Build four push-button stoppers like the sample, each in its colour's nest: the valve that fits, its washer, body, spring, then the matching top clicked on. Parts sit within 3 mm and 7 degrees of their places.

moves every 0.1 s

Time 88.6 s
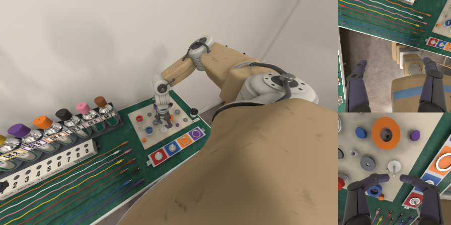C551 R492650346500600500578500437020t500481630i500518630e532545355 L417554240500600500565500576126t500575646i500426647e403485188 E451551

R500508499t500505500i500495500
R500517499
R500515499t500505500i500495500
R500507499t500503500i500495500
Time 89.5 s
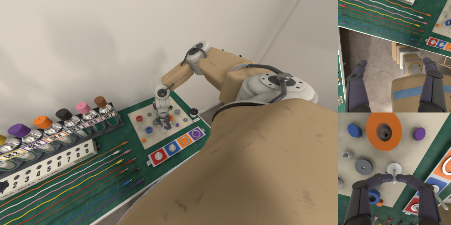C551 R491657347500600500578500437004t500488630i500509631e531549354 L417554240500600500565500576126t500575646i500426647e403485188 E451551

R500497499t500505496i500491494
R500493499500498500500
R501487499500497500500t500506497i500491495
R501477498500494500500
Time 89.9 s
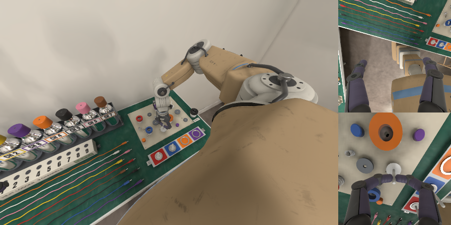C551 R491655347500600500579500438003t500489629i500508630e531548355 L417554240500600500565500576126t500575646i500426647e403485188 E451551

R502469497500491500500
R512468492500489500500
R523472485500489500500
R535483479500489499500
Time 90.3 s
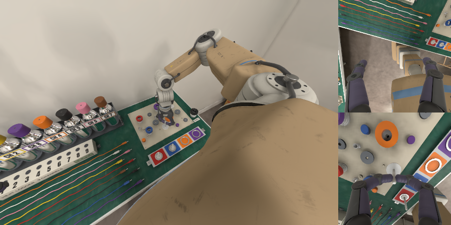C551 R495643344499600500586501449003t500489629i500508630e539540356 L417554240500600500565500576126t500575646i500426647e403485188 E451551

R541494475500489499500
R544499473500489500500
R545500473499489500500
R542504474499489499500
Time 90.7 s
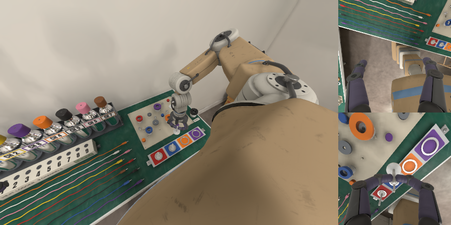C551 R514641333499600500594501466003t500489629i500508630e553541356 L417554240500600500565500576126t500575646i500426647e403485188 E451551

R537510476500489499500e528517494
R524519484500489499500
R510525494500490500500
R501520499500493500500
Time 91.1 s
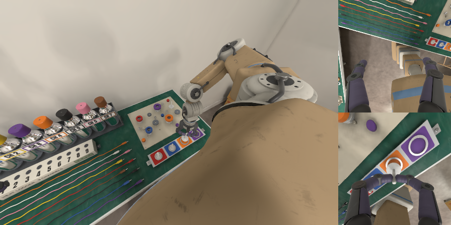C551 R524647327500600500598500479003t500489629i500508630e560548354 L417554241500600500565500576126t500575646i500426647e402485188 E451551

R500512499500496500500
R500504498
hold
hold
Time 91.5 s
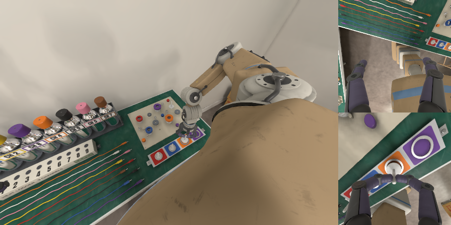C551 R525653327500600500599500485003t500489629i500508630e560550354 L417554241500600500565500576126t500575646i500426647e403485188 E451551

hold
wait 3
R499499499
hold
hold
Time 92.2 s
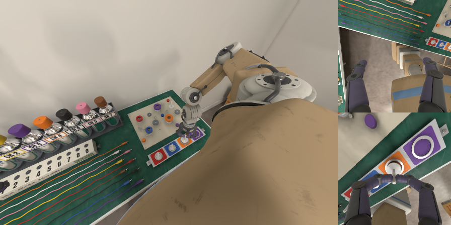C551 R524653327500600500599500484003t500489629i500508630e559550354 L417554241500600500565500576126t500575646i500426647e403485188 E451551

hold
R501502499
R502506499
R502507499
R501504499
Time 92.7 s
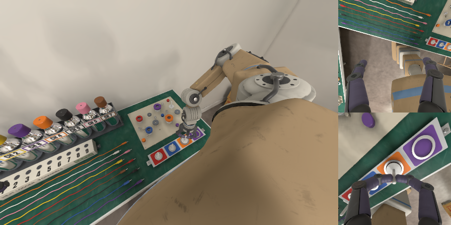C551 R525655327500600500599500484003t500489629i500508630e559551354 L417554241500600500565500576126t500575646i500426647e403485188 E451551

R500501499
hold
hold
Rt500504498i500493496
